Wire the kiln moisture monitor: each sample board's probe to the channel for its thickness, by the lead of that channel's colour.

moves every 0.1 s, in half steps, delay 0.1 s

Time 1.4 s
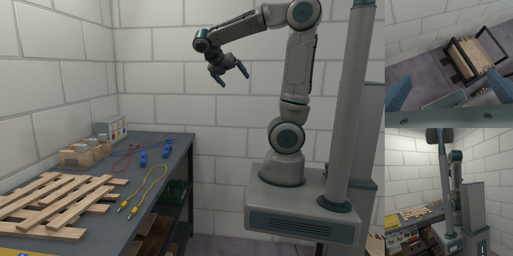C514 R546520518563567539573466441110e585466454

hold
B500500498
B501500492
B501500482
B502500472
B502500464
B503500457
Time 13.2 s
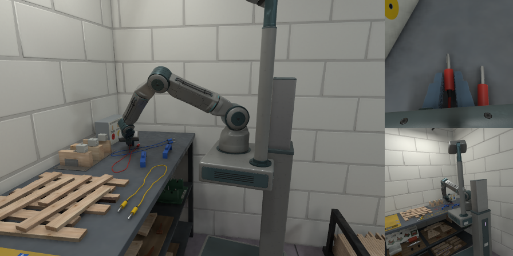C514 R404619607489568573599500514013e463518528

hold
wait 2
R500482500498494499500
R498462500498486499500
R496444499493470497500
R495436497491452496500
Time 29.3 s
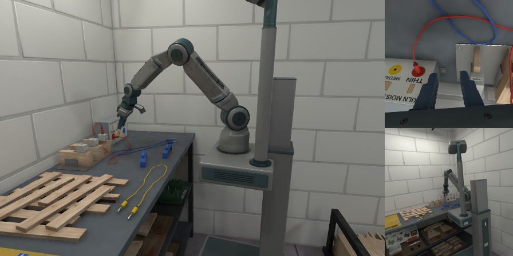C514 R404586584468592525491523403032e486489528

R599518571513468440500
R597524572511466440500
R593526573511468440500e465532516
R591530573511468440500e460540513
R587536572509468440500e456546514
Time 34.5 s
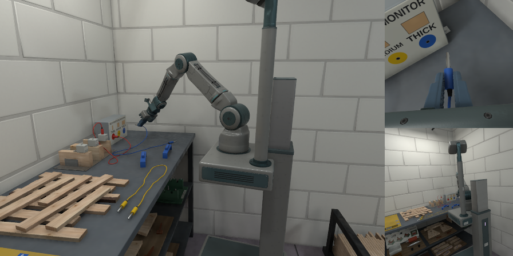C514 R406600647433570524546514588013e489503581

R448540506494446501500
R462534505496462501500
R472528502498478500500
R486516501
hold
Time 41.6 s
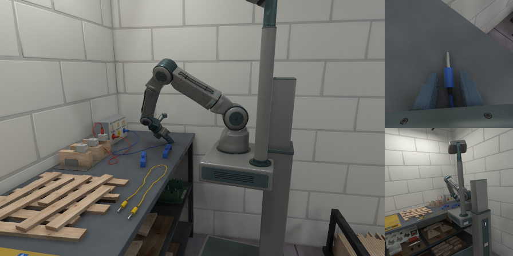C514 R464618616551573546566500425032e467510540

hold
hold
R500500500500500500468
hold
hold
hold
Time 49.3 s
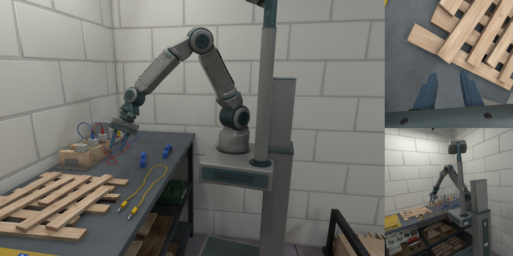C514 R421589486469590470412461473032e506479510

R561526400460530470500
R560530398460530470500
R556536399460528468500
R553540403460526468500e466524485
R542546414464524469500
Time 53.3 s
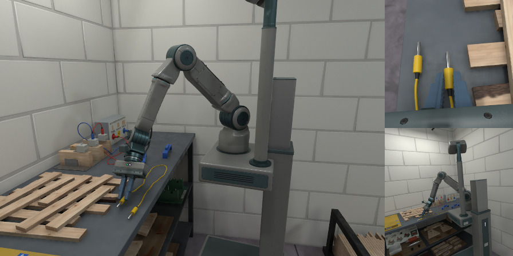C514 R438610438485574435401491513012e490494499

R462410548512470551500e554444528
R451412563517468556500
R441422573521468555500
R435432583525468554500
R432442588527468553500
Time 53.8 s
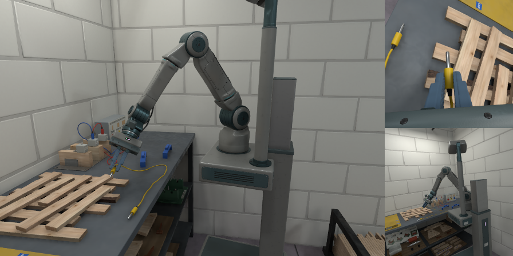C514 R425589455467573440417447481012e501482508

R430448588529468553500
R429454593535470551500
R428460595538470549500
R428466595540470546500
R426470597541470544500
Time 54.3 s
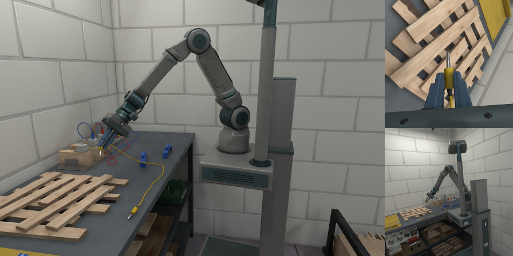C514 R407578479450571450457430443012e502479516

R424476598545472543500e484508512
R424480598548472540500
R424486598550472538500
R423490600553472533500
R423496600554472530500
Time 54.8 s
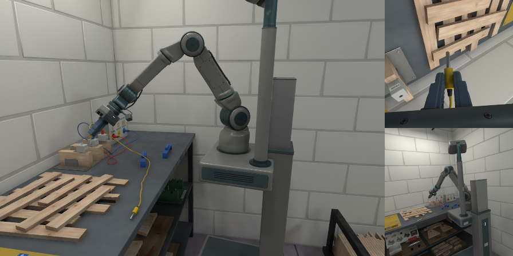C514 R387573505436569466498454411012e496482519

R421502594556472528500
R426512587553476525500e452534507
R435520573548480520500
R454524548532486513500
R471524527518492506500
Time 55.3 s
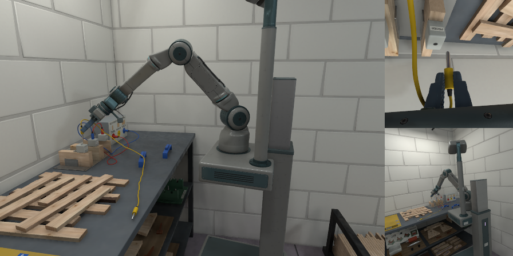C514 R369577525428567481523497403012e485491522

R486514511
R496506501
hold
hold
hold
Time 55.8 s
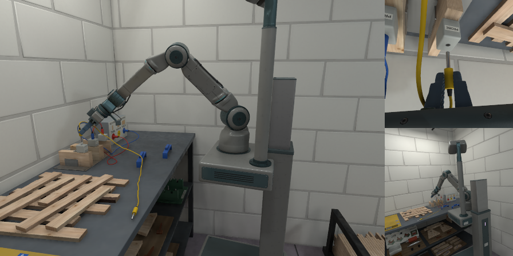C514 R367579526428567482524500403012e483492523

hold
R497506497502500501500
R497512495504500501500
R497514497
R500510500
R500512502
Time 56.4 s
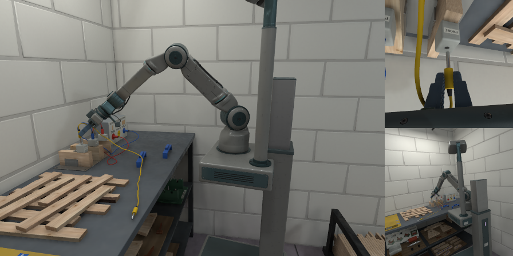C514 R367581525428567483524502403012e482493522

R500516500
R500520500
R500524502
R500526502
R500534502
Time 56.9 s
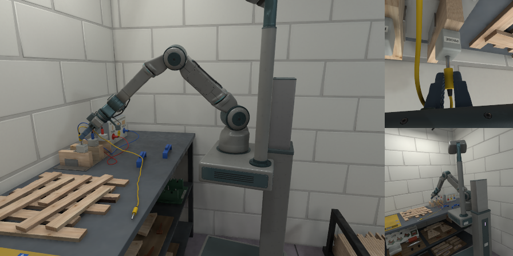C514 R367584525427566483524502403012e480495523

R500546500
R498550500
R498548500
R498542499
R498534499
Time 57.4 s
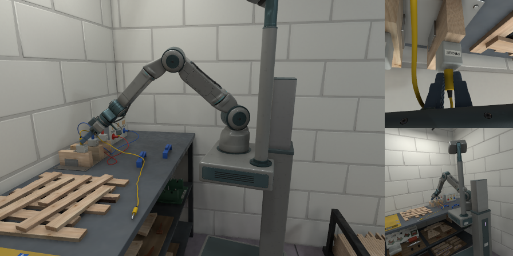C514 R367590526426565483524501403012e478498522

hold
hold
R498520500
R498510500
R498502500
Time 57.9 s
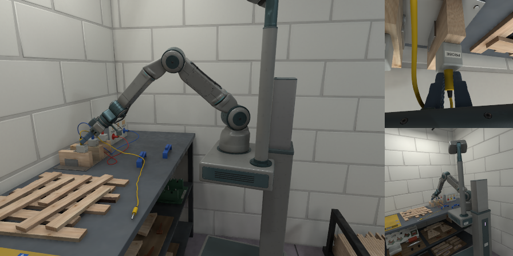C514 R367590526426565483524501403012e478497523

R498496500
R498494499
hold
hold
R498496500502500501520
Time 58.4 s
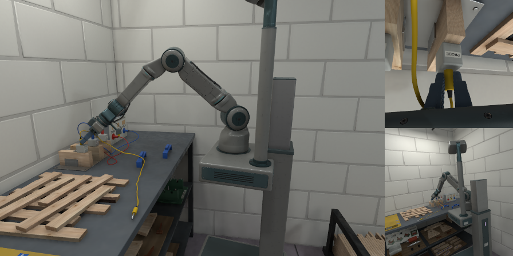C514 R367590526428567483524501403012e478497524

R502498500
R514490499
R532482495496500499500
R555474479482506492500
R573476462468514485500
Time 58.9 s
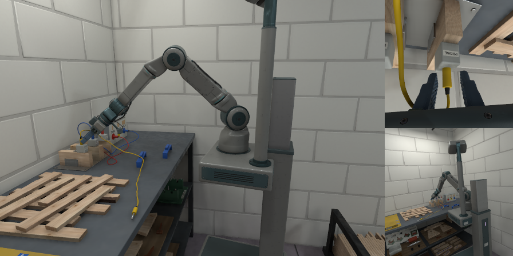C514 R371587525428567482523499403032e483492524

R585480441458522477500
R590488428450524471500
R590494417447526465500
R589500414448526461500
R588506412452528460500e534480478
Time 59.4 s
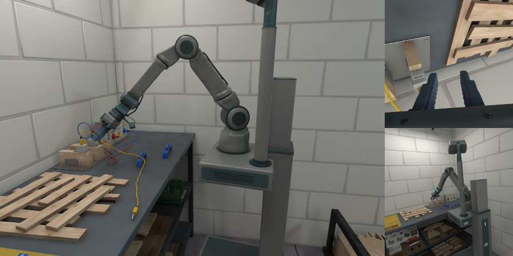C514 R394583508440573467498457410032e496482524

R586510410453528458500
R583512409457528455500
R581512409459528454500
R580516410462528451500
R579518408463530449500
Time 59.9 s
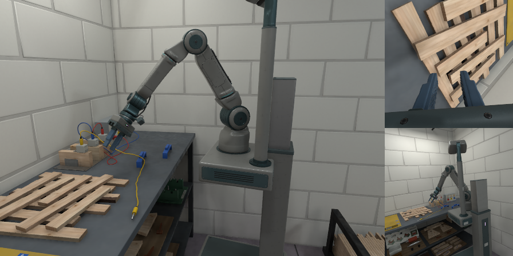C514 R416586484459576450456435438032e502479519

R577522408467530448500
R575522409469528448500
R575526409473528445500
R571530409474530442500e487518464
R569538410478528441500
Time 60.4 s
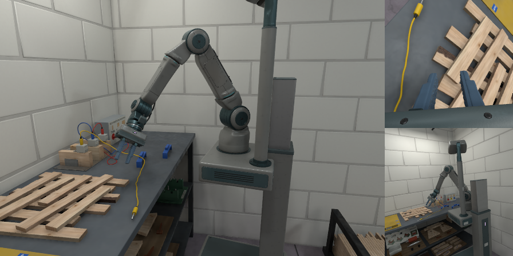C514 R436592460481575437416454471032e501481512

R566542413482528442500
R556546423485526446500
R545548436489522453500
R527544457495512468500
R513532474497506486500
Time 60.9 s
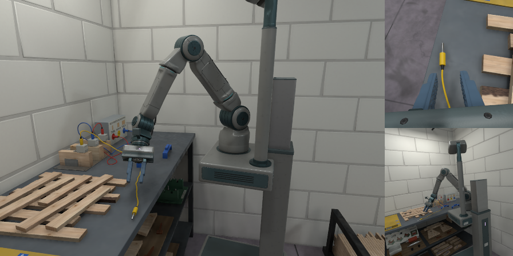C514 R450604440501571429400497495032e493490503

R506516490499502496500
R501506498
hold
hold
R500506492
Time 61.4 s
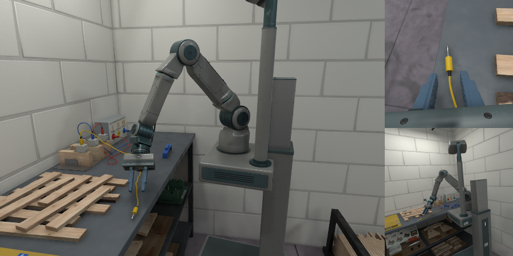C514 R451607438503570429400500497032e491491502

R501516479
R502528465
R501534459
R502536463
R499532471
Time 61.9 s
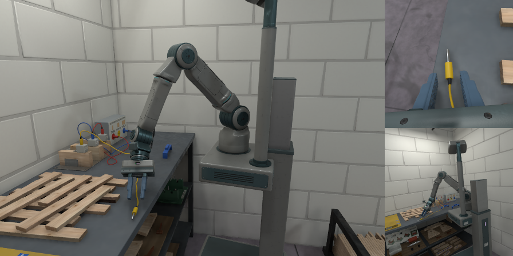C514 R451613431503570429400500497032e487497497

R500524482e491520479
R501518487
R501510494
hold
hold
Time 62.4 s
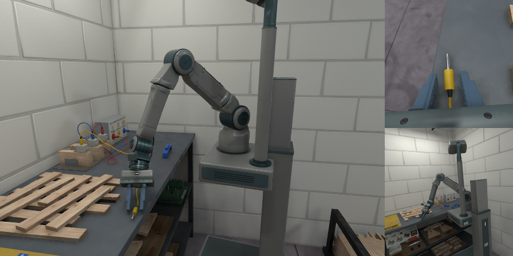C514 R451618427503570429400500497032e486501494

hold
R500500500500502500468
hold
hold
hold
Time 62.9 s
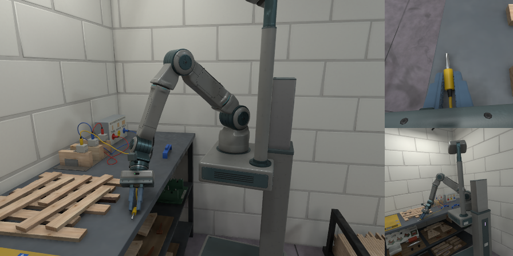C514 R451618427502570429400500498012e486501494

hold
hold
R499480504
R494456508500504500500
R486428520500512500500
R476410530500518500500
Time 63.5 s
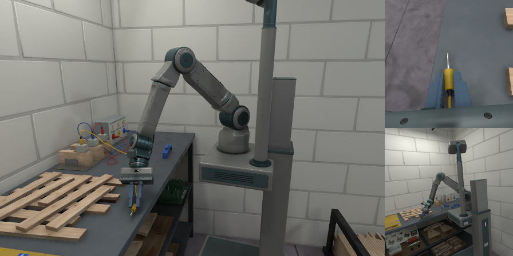C514 R450612428500570429400500500012e490495497

R469398544500522500500
R465396553500522500500
R461398562500524500500
R458402567500524500500
R459406571498524500500
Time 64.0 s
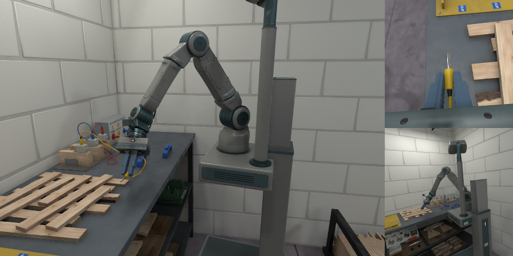C514 R441586441486570430402500520012e505479510

R458410576500524500500
R457416582500524500500
R456420586500524500500
R457424590500524500500
R456428594500524500500
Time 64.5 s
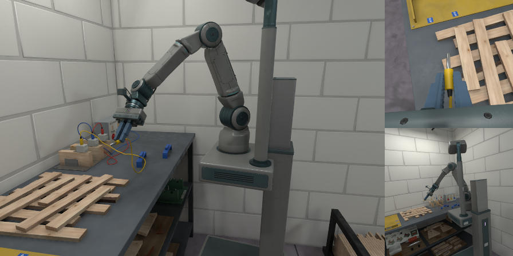C514 R430564462471570435409500541012e518472521

R458434600500524502500
R459442604500524500500
R459448608500526500500
R460454610500526500500
R461464616500524500500
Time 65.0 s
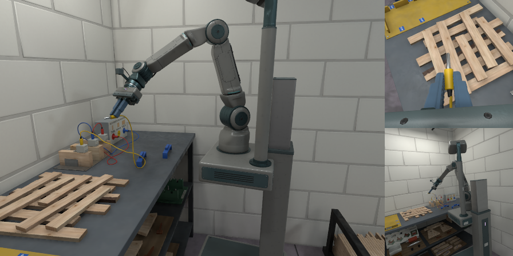C514 R420548489457570443420500560012e524469527

R464470619500524500500
R467480621500524500500
R469486620500524500500
R469496622500524502500e481506505
R469504624500526502500e474508504
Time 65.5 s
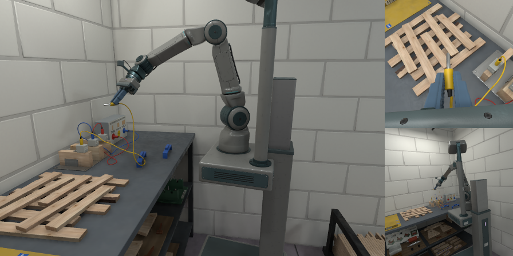C514 R411542520446570453435501576012e522470531

R473514623502526500500
R476520625502524500500
R480528624500524500500
R481536621500524500500
R483542619500526500500
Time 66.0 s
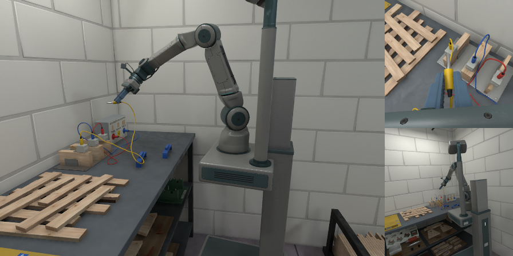C514 R404547552437570466453501588011e512473535

R484548617500526500500
R486554614502526500500
R489560613502524500500
R491566609500524500500
R492570607500524502500
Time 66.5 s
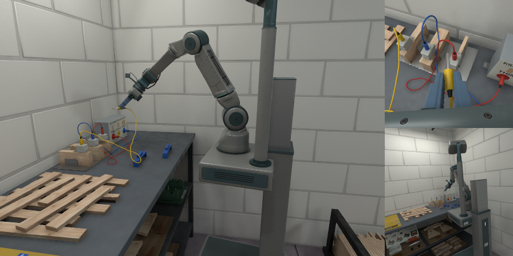C514 R401561582432570481473500596012e498481543

R493574602502526501500
R495578600502526500500e445546536
R494582596500524500500e443552538
R493586594500524500500
R494588590500524500500
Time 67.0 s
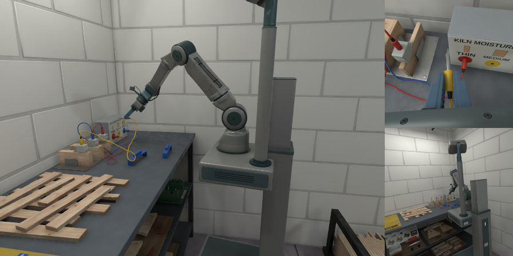C514 R398581609429570496495500600011e484493554

R493590584502526500500
R488588573502524500500
R485582561500520500500
R485562542500514500500
R485540524
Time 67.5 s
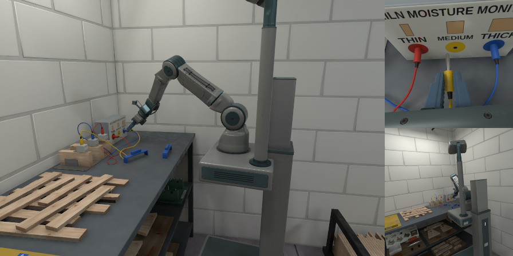C514 R395604628430571510515500599012e474509564

R491518506
R496506501500502502500
hold
R500500500500500500500
hold
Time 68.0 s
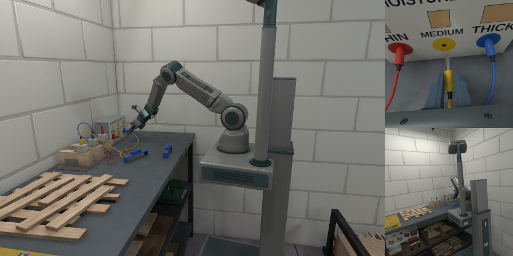C514 R394607630430570512518500598012e473512565

hold
hold
R496500499499500496500e494506491
R491500498500498492500
R488500494500498490500
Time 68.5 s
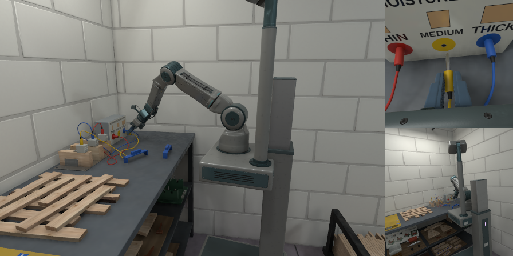C514 R393608630432572512517500599012e472513564

R489500496498498492500
R485502499
R484502502
R482500502
R482498502
